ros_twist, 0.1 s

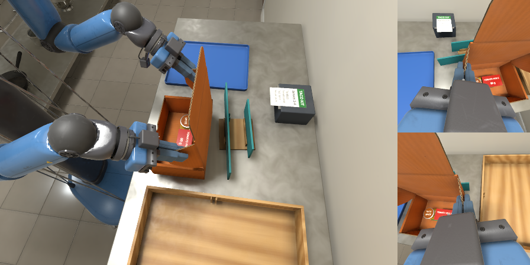R 531 -119 1049, 77 19 -61, 26 -97 3, 7. L 528 126 1049, 77 -18 -61, -25 -97 -3, 7. Base. Camera 617 -295 1511, -10 46 -88, 99 14 -4

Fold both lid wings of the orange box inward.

right_twist: {linear: {x: -0.067, y: 0.033, z: -0.043}, angular: {x: 0.17, y: -0.58, z: -0.79}}
right_gripper: {position: 0.004}
left_twist: {linear: {x: -0.056, y: -0.029, z: -0.032}, angular: {x: -0.16, y: -0.54, z: 0.79}}
left_gripper: {position: 0.004}
cmd_vel: {linear: {x: 0.000, y: 0.000}, angular: {z: 0.00}}
